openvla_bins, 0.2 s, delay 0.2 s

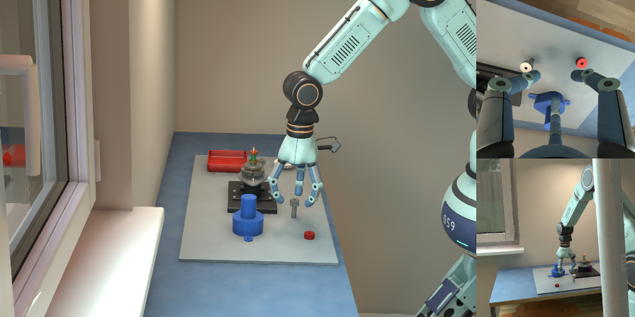R 132 87 1817, -3 94 34, -24 32 -92, 56, tips 0 -36 146, 31 18 146, -31 18 146. Base. Camera 781, 3 -94 -34

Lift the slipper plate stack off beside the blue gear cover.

110 102 151 126 165 141 101 128 128 128 128 128 128 128 128 128 128 128 128
